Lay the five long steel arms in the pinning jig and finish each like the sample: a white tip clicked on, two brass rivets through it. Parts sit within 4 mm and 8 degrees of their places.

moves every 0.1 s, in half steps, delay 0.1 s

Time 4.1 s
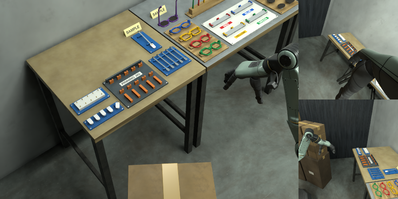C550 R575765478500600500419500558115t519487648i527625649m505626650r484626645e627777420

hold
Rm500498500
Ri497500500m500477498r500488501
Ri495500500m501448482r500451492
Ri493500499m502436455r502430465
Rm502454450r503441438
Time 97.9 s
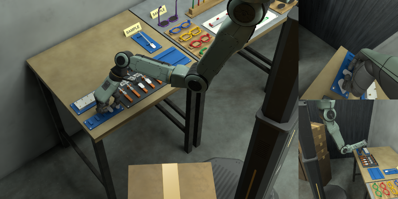C550 R437832517499600500419500441007t522538628i524575631m508552589r487549580e536768502

Rt500501500i500498500m500500501r500499500
Rt500499500i500499500m500500501
Rt500501499i500497499m500500499r500500499
Rt500504498i500496498m500499496r500500496
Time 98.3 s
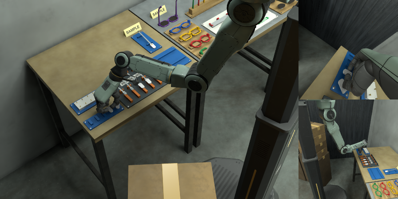C550 R437832517499600500419500441004t523540628i524572630m508552590r487548580e536768502

Rt500505498i501495498
Rm500500496r500500496
Rm500500496r500500497
Rm500500496r500500497
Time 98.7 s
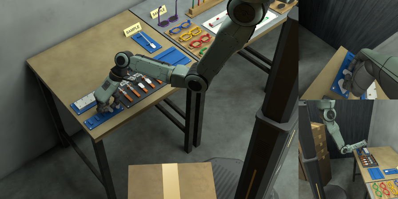C550 R437832517499600500419500441003t522539628i524571630m508552585r487548575e536768502

Rm500500496r500501497
hold
R500494500m500500496r500501497
R502480502
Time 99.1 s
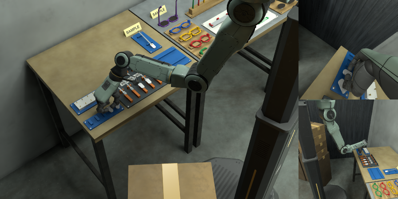C550 R437832517499600500419500441003t522539628i524571630m508552580r487549571e536768502

R512472508t501505498m500501497r500501497
R525474521
R545482538
R564492554m500501499r500502499
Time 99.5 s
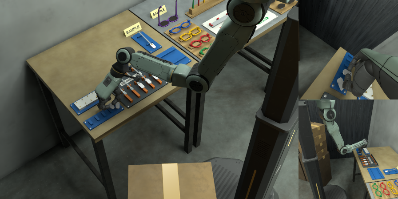C550 R440827519499600500419499441004t522539628i524571630m508553577r487550568e538769502

R574498563
R578500565
R574502561500502498500
R566506554
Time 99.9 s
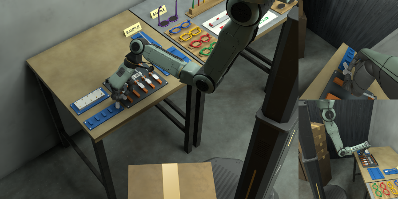C550 R455826532499600500419499441004t522539628i524571630m508554576r487552567e546771503

R549510542
R527520523
R512524510
R504520504
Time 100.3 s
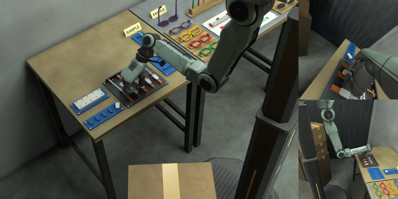C550 R466827541499600500419499442004t522539628i524571630m508554576r487552567e550771504

R500512500
hold
hold
R496502504500502500500
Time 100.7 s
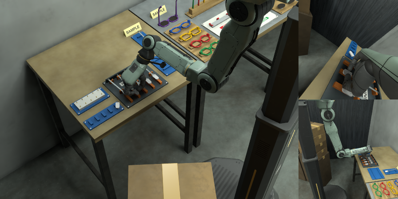C550 R466831542499600500419500442004t522539628i524571630m508554576r487552567e550771504

R494502510500504500500
R492502512
R492502512
R492502512
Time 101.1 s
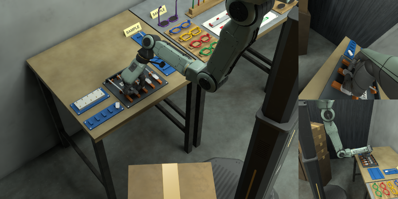C550 R466831543500600500418500443004t523539628i524571630m508554576r487552567e549771505

R492502512t500504499i500497499
Rt500501500i500499500
Rt500499500i500501500
hold
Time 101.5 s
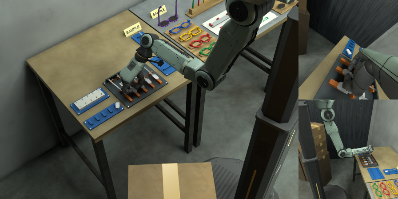C550 R464831545500600500418500443004t523539628i524572630m508554576r487552567e548770507

Rt500498500i500501500
Ri500501500
hold
R500498500
R498488500i500501500m500499505r500498504
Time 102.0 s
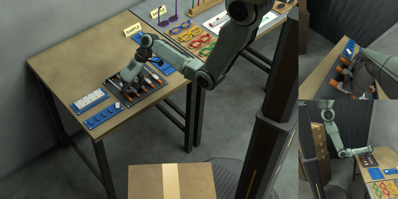C550 R464831546500600500418500443007t523538628i524573630m508554576r487552567e548770507

R496476498500502500500i500502500m500499507r500497507
R490472488500510500500m500500507r500497509
R483476475500518500500m500500507r500499507
R473486465500526500500m500500506r500500505
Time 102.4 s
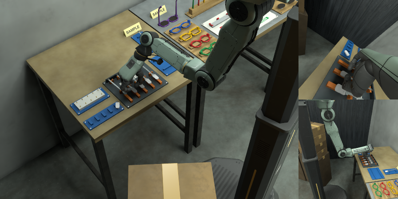C550 R463827545500600500416500446007t523537628i524575630m508553582r487549574e548771506

R465496459500532500500i499500500m500499505r500500503
R463500455500534500500m500500503
R465500455500532500500
R465500457500532502500
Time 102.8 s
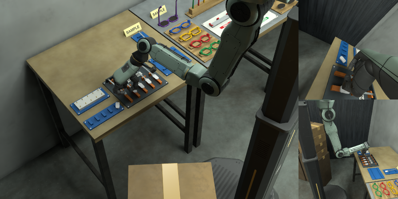C550 R456825536500600500406500466007t523537628i524575630m508552589r487548579e551772500

R465500459500534502500
R471502463500532502500
R475502469500528502500
R483506477500518500500
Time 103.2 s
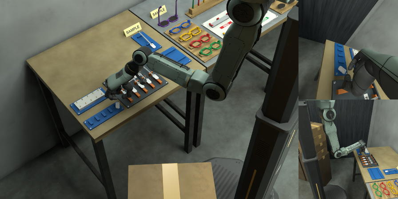C550 R449825527500600500400500490008t523537628i524575630m508553589r487548579e554773495

R488508486
R494506494
hold
hold
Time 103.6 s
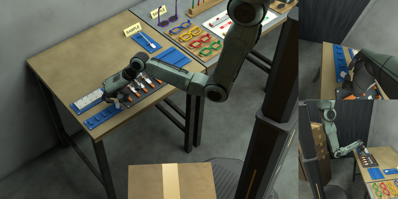C550 R446827523500600500400500498008t523537628i524575630m508553589r487548579e554773493

R502512500
R502522500
R500524500
R500520500
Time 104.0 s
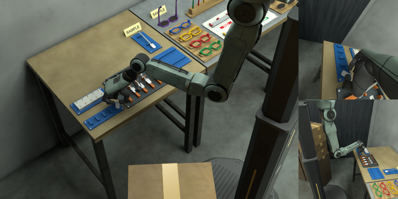C550 R446829523500600500400500498008t523537628i524575630m508553589r487548579e554773493

R500512500
hold
hold
Rt499501500i500499500
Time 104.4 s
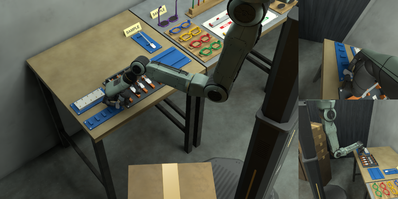C550 R446832523500600500400500498008t523537628i524575630m508553589r487548579e554773493

Rt499504500i500496500
hold
Rt500499500i500499500
Rt501501499i501498499m500500499r500500499
Rt501504498i501496498m500500496r500500496
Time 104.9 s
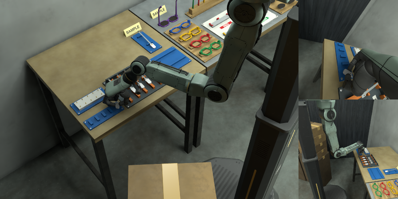C550 R446832523500600500400500498004t522539628i524572630m508553589r487548579e554773493

Ri501496498
Ri500495498m500500496r500500496
Rt500505498m500500496r500500497
Rm500500496r500500497
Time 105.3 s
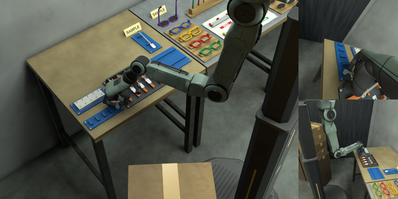C550 R446832523500600500400500498004t522540628i524572630m508553585r487549575e554773493

Rm500500496r500501497
Rm500500496r500501497
hold
R500498500t501505498m500500497r500501497
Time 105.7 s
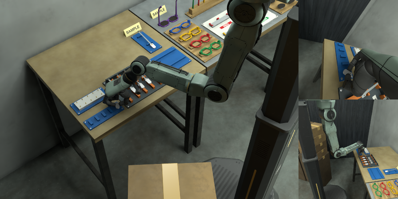C550 R446832523500600500400500498004t522540628i524572630m508553579r487550571e554773493

R502486500
R502474502m500501498
R506472506500494500500m500501498r499502499
R510480510500486500500
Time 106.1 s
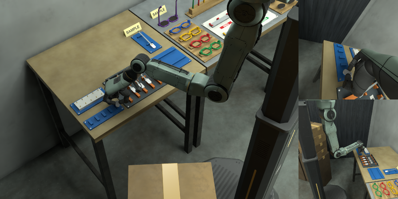C550 R446828524500600500400500498004t522540628i524572630m508553577r487550568e555773493

R515488517500474500500
R521494523500466500500
R523498525500464500500
R523500523498462500500
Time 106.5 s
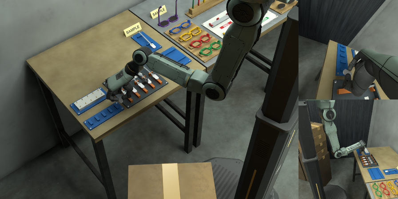C550 R450826528500600501403500477004t522540628i524572630m508554576r486552568e553773495

R523500523498462498500
R521502521500464498500
R517502519500466500500
R516504515500470500500
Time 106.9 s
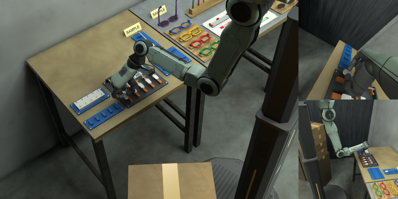C550 R455826532499600500413500451004t522540628i524572630m508554576r486552568e549772500

R512512512500484498500
R510520508500496498500
R506520506
R502516502500500500500
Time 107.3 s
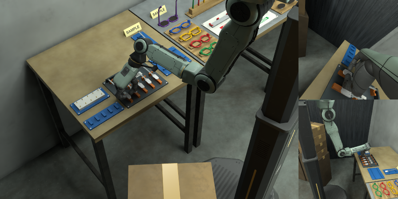C550 R458829535500600500419500442004t522540628i524572630m508554576r486552568e547771504

R500510500
hold
hold
R498502504
R496502510500502500500
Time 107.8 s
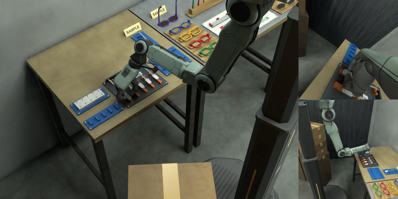C550 R458831535500600500419500441004t522540628i524572630m508554576r486552568e547771504

R492502514
R490502512
R492502512
R492502510t500504499i501497499
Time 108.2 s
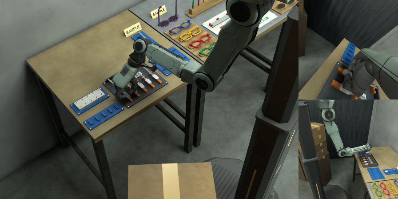C550 R456831537500600500418500442004t522540628i524572630m508554576r486552568e545770505

Rt500501500i500499500
Rt500499500i500501500
hold
Rt500498500
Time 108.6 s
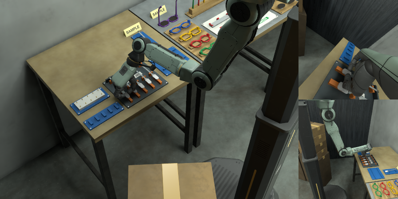C550 R455831538500600500418500442005t523539628i524572630m508554576r486552568e544770506

Ri500501500
hold
Ri500502500m500499504r500498503
Rm500499507r501497507
Rm500500507r501497508
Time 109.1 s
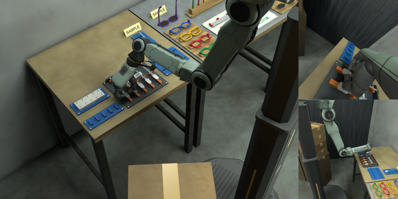C550 R455831538500600500418500442007t523538628i524574630m508553578r486551569e544770506

Rm500500507r501499507
R500498500m500500507r500499505
R500486502
R498474504t500502500i500498500m500500504r500500502
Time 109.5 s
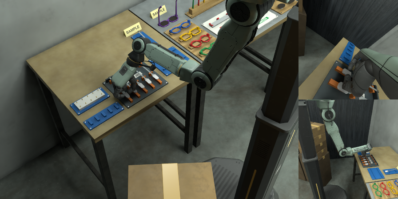C550 R455831538500600500418500442007t523537628i524575630m508553587r487548578e544770506

R485474518502502500500t500501500i500499500m500500501
R471484535504506502500t500503499i500497499m500500499r500500499
R458494555506508502500t500502500i500499500m499500500r500500501
R450498564508508502500t500501500i500499500r499500500
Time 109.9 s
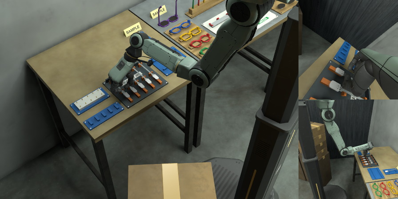C550 R451826544499600502417500445004t523540628i524573630m508553589r487548579e541769509

R458498553506506502500t500502499i501497499m500500498r500500498
R475498533504504502500t500499500i500500501m500500501r500500501
R489498516t500501500i500498500m501500500r501500500
Rt499500501i499501501m500500502r500500501
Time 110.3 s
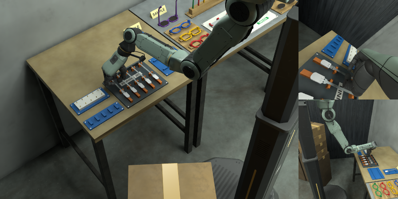C550 R443826554498600506415501448003t523541628i524572630m508552589r487548579e534764516

hold
Ri500501500
R500502500
R500512500
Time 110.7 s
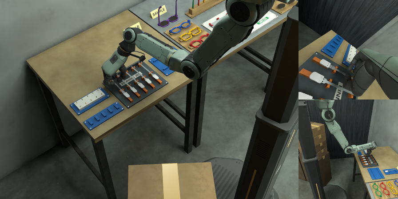C550 R443826554498600506415501448002t522541628i524572631m508552590r487548579e533764516

R500520500
R500522500
R500518500
R500510500
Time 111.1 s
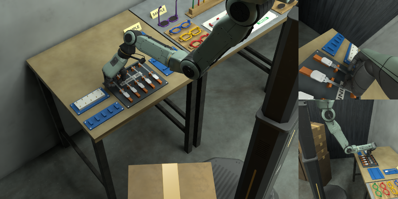C550 R443830554498600506415501448002t522541628i524572631m508552590r487548579e533764516

hold
hold
Rt500502500i500498500
Rt500505500i500495500
hold
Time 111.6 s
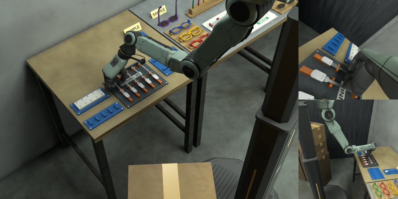C550 R443831554498600506415501448001t522542628i524571631m508552590r487548579e533764516

Rt500504500i500495500
Rt500503500i500495500
Rt500503500i500495500
Rt500500499i500499499
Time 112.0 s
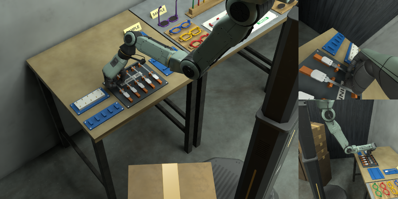C550 R443831554498600506415501448000t522546629i525566631m508552590r487548579e533764516

Rt501502498i501497497m500500497r500500497
Rm500499496r500500496
R502502498t501503499i501497499
R504500494m500500496r500500497
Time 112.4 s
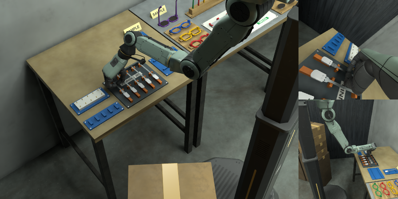C550 R443831554498600506415501448000t522547628i525565630m508552587r487548576e533764516

R506502492498500500500m500500496r500500497
R504504492496500498500m500500496r500500497
R500506496494498494500i500497499m500500496r500501497
R498506500492496494500i500498499m500500498
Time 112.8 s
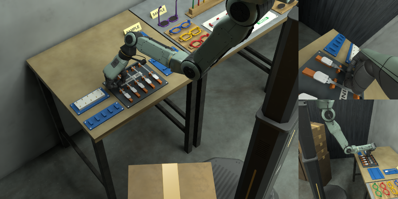C550 R444831552499600504415501448000t522547628i525565630m508552582r487549573e534764516

Rt500501500i500499500m500500501r500500501
Rt500499500i500501500m500500503
Rm500500502
Rt500498500i500502500
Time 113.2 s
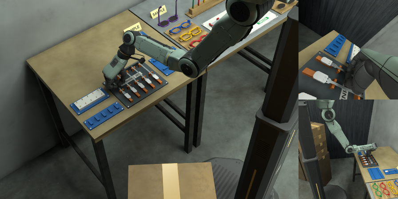C550 R444831552501600501416501446000t522546628i525565630m508552582r487549573e531763518

hold
Rt500496500i500504500
Rt500494500i499506500m500500502r500500502
Rt500496500i499505500m500500504r500500504
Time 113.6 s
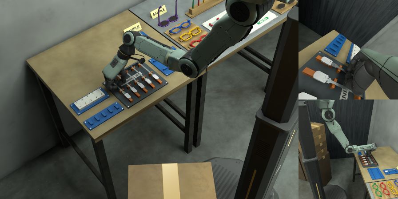C550 R444832552501600501416501446000t522543628i525568630m508552583r487549573e532763518

Rm500500505r500500505
Rm500501504r500500504
hold
Rm500500502
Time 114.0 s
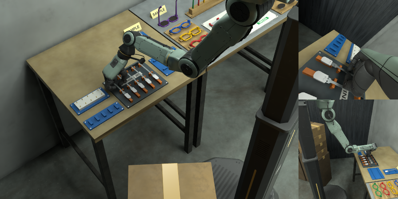C550 R444832552501600501416501446003t522540628i524572630m508552588r487549578e532763518

Rm500500501r500500501
hold
R500498500
R500486498
R504474496t500498500i499502500
R517474481500498500500t500498501i499503500
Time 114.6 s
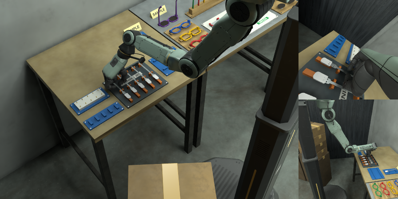C550 R444829552501600501416501446004t522540628i524572630m508552589r487549580e532763518

R531484461498496500500
R546494442498494500500
R552498434498492502500
R544500445
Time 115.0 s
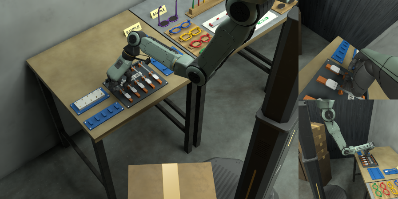C550 R452826543500600501417501444007t522538629i524575631m508552589r487549580e539767511

R529502463498496500500
R513502482
R502502496
hold
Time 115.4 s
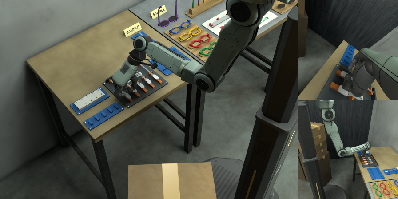C550 R457826536499600500419500441007t522538629i524575631m508552589r487549580e546771504

hold
R502508500500498500500
R502516498
R500520500500498500500
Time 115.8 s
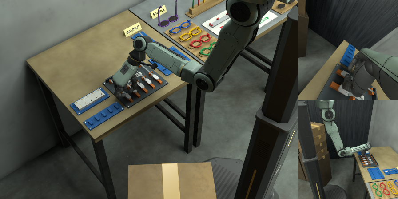C550 R457828536500600500419500441007t522538629i524575631m508552589r487549580e546770505

R500518500
R500510500
hold
hold
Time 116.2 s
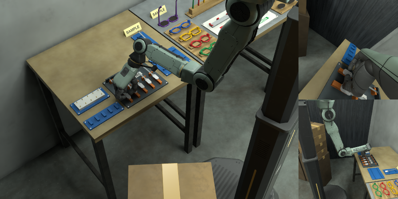C550 R457831536500600500420500440007t522538629i524575631m508552589r487549580e546770505

Rt500503500i500498500
Rt500501500
Rt500503499i500498499m500500499r500500499
Rt500501500i500499500m500500501r500499500
Rt500499500m500500501r500500501
Rt500501499i500498499m500500499r500500499
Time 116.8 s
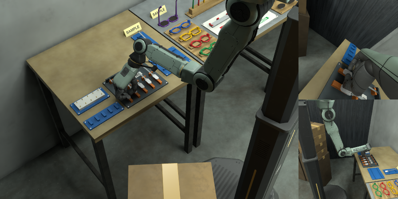C550 R457831536500600500420500440003t522540629i524573630m508552589r487548579e546770505

Rt501504498i501495498m500499496r500500496
Rt500502500i500498500m499500500r500500501
Rt500501500i500499500m500500501r500500501
Rt501504498i501497498m500501499r500501499
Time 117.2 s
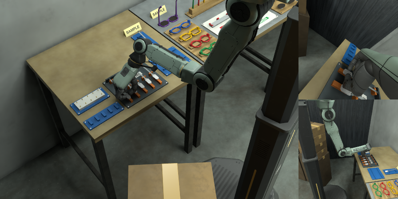C550 R457831536500600500420500440003t522540629i524572630m508552588r487548579e546770505

Ri501496498m500500496r500500496
Rt501505498i501495498
Rm500500496r500500497
Rm500500496r500500497
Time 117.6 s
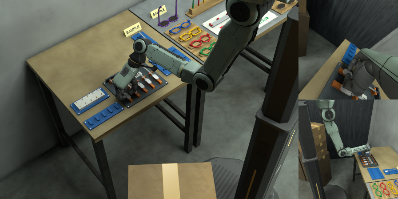C550 R457831536500600500420500440003t522540629i524572630m508552585r487548575e546770505

Rr500500497
Rm500500496r500501497
R498502502500502500500r500501497
R498502506m500500496r500501497
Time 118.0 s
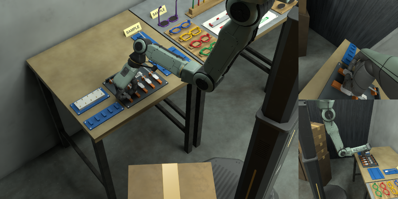C550 R457831536500600500420500440003t522540629i524572630m508552580r487549572e546770505

R496502508
R494502510t500505498m500501498r500501498
R492502510
R492502508t500504498i500496498
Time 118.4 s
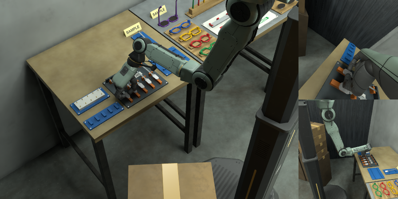C550 R456831538500600500419500441003t522540629i524572630m508553576r487550569e545770506

R496502506t500501500i500499500
Rt500499500i500501500m500499501r500499501
hold
Rt500498500i500501500
